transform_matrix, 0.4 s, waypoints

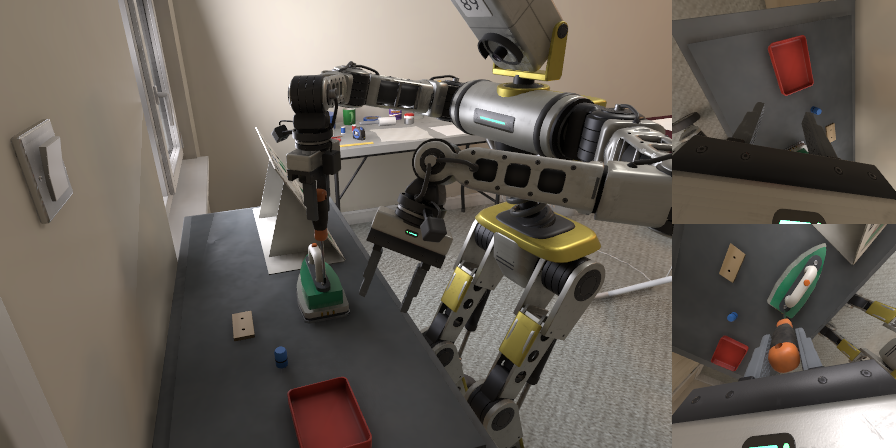R 517 8 244, -1 0 -100, -79 -62 1, 33. L 507 240 191, 41 2 -91, 74 -59 32, 54. Base. Camera 783 717 574, -35 -83 -43, -91 41 -4
right matrix: 0.619 -0.785 -0.006 0.517 -0.785 -0.619 -0.002 0.008 -0.003 0.006 -1.000 0.244; gripper: 0.033
left matrix: 0.535 0.739 0.409 0.507 0.806 -0.592 0.016 0.240 0.254 0.321 -0.912 0.191; gripper: 0.054
base: 0.000 0.000 0.000

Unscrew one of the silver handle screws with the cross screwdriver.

right matrix: 0.998 -0.060 -0.006 0.515 -0.060 -0.998 0.002 0.009 -0.006 -0.002 -1.000 0.239; gripper: 0.000
left matrix: 0.535 0.739 0.409 0.507 0.806 -0.592 0.015 0.240 0.253 0.321 -0.913 0.191
